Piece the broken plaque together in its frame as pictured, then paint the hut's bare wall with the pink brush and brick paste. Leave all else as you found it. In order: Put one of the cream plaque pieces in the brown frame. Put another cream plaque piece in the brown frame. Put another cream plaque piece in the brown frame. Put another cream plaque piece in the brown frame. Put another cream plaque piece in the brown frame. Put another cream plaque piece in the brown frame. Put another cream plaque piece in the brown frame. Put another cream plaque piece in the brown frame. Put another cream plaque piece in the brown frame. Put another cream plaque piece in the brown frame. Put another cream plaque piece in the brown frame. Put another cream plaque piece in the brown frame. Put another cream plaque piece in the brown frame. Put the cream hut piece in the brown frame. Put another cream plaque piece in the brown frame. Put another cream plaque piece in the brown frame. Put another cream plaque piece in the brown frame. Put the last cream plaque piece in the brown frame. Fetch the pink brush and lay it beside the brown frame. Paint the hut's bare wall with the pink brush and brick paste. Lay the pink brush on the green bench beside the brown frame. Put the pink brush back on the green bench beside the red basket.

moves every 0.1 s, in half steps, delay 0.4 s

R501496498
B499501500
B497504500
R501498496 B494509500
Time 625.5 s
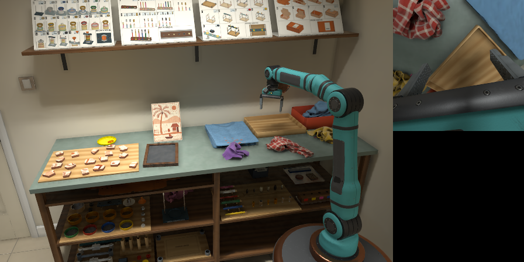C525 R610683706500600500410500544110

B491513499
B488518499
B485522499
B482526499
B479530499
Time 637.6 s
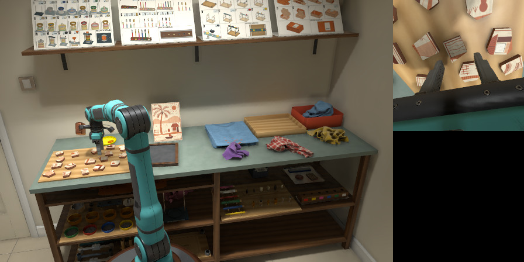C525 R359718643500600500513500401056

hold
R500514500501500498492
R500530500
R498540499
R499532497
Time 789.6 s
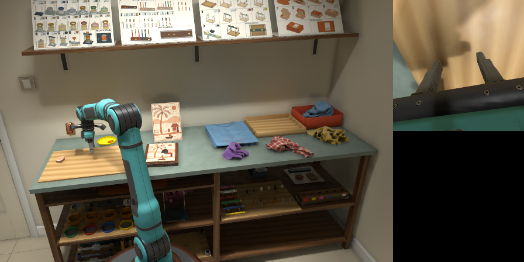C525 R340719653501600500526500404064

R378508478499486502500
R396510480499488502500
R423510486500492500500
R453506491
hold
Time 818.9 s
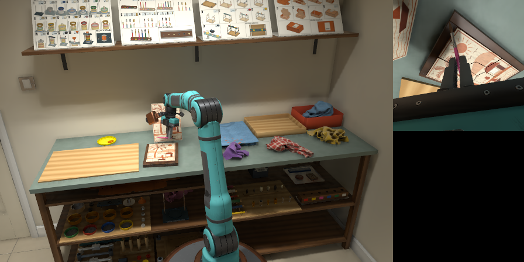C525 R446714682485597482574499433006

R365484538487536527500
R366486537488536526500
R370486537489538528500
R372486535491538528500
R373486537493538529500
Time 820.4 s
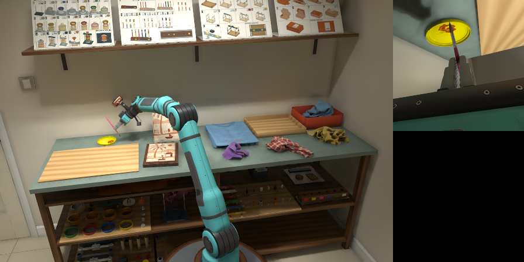C525 R362708705424565498502499400006

R498500499500502500500
hold
hold
R491502499
R483508501
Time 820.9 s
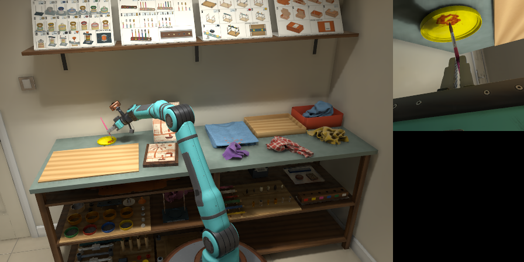C525 R352714708418556509489500401006

R480512501
R486510500
R493506500
R497502498
R499500497
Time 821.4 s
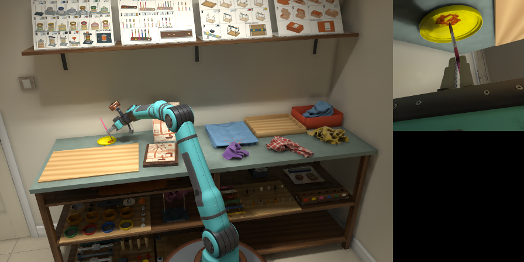C525 R350715708418556510488500401006

hold
hold
hold
R502474497501500503500
R509450494501500506500
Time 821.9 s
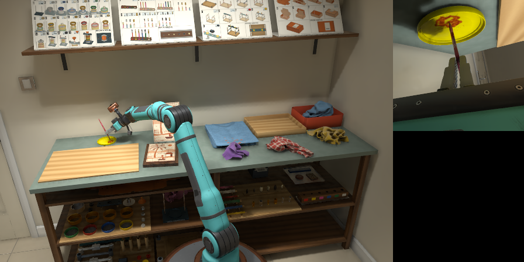C525 R348716709418556510488500401006

R536436478502498508500
R568442458502496508500
R595462443501496510500
R608478434502494508500
R611494429500494507500
R613496430500492507500
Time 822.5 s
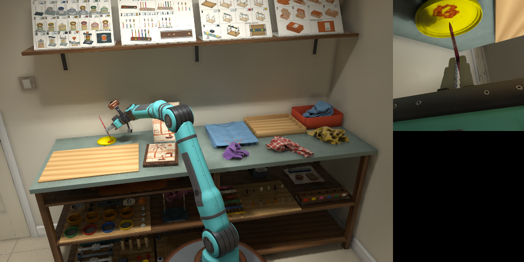C525 R350710708416554510489500401006

R612498428500492507500
R613498430500492507500
R614498429501494506500
R613496430498494506500
R613496430500494507500
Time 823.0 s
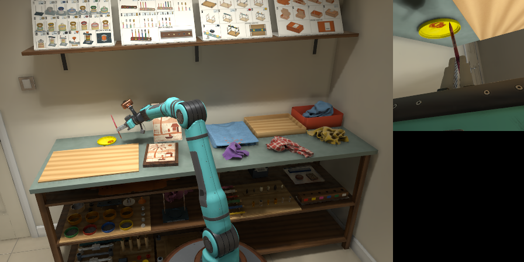C525 R374705694412547507492500400006

R613498430500492507500
R614498429501492506500
R614498429498492506500
R613498430498492506500
R613498430498492506500
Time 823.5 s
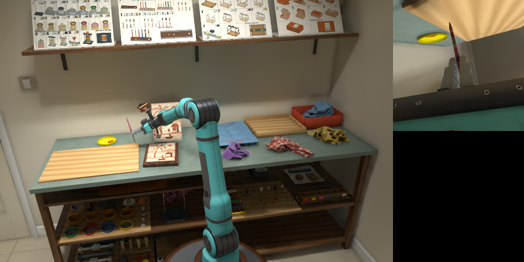C525 R399705679409542503497500400006

R614498431500492507500
R613498430500494507500
R608506434498494506500
R596514441499494504500
R573520454499494504500
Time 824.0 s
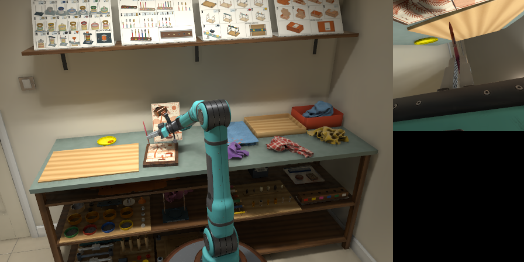C525 R427705663407536498502500400006

R549518470
R524512485
hold
R502500497
hold
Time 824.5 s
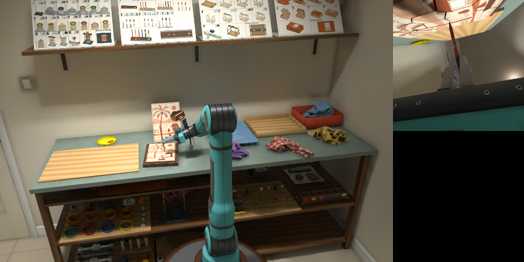C525 R448707651405531495506500400006

hold
hold
R499502497
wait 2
R503498495
R504498491
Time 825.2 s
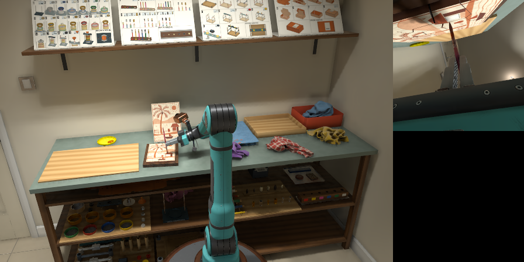C525 R451709649405531494507500400006

R504498483
R502498475
R501498472
R501498477
R501498491
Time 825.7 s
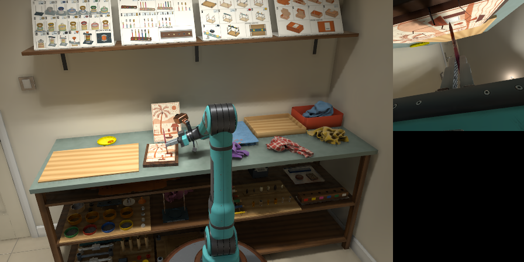C525 R451710649405531494507500400006

R502500508
R500500522
R500500529
R500500526
R500500522
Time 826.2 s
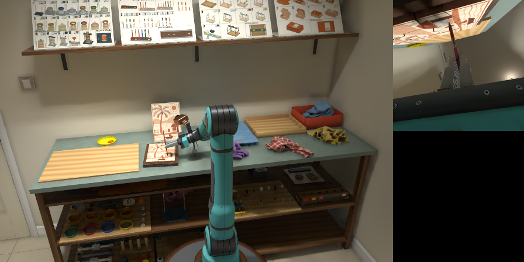C525 R451710645405531494507500400006

R501500506
R500500488
R502498475
R503500466
R504500469
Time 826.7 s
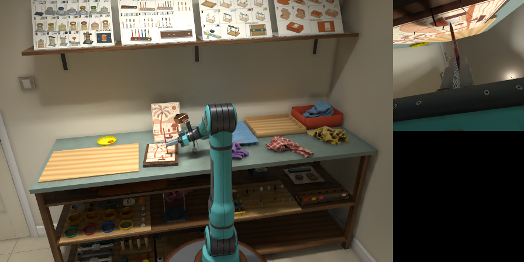C525 R451710650405531493507499400006

R502498475
R502498489
R500500507
R500500522
R500500529
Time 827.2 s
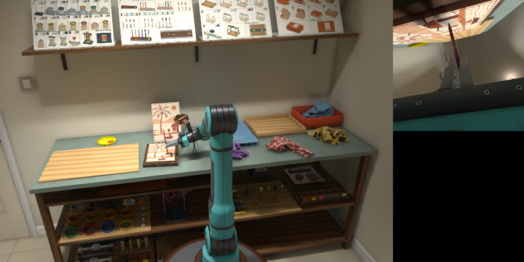C525 R452710646405531494506501400006

R500500526
R498500521
R501498506
R502498489
R502498475
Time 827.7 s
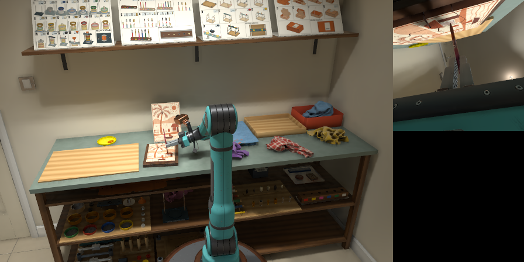C525 R451710648405530493507499400006

R503500466
R504500469
R504498476
R502498489
R500498507
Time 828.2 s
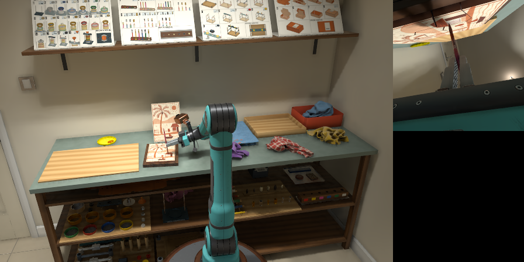C525 R452710649405531494507500400006

R500500522
R499500528
R500500526
R498498521
R500500507502500497500
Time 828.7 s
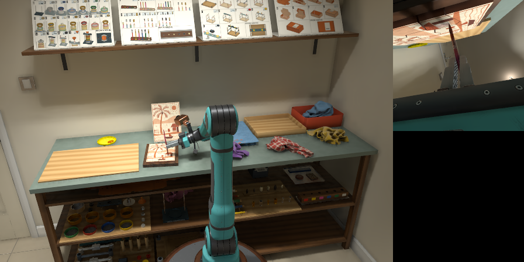C525 R452710645405531494507500400006

R499500487502500494500
R499500473503500492500
R499500466501500491500
R496500469499500490500
R495502478499500490500
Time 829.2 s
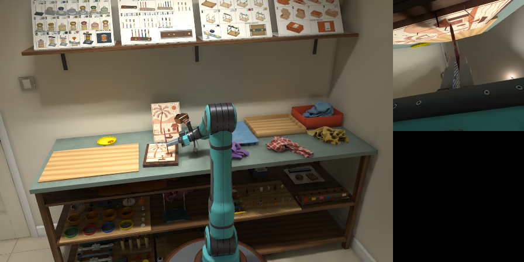C525 R452710651405531493507499400006

R496502488500500493500
hold
R501500496
hold
hold
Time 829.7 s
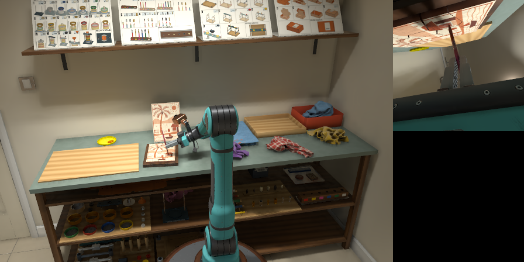C525 R451711645407537494507500400006

R504482501498494492500
R509466508499488483500
R517466521504474469500
R528482530509462458500
R538500537512454448500
R544508536516452446500
R546514532521452447500
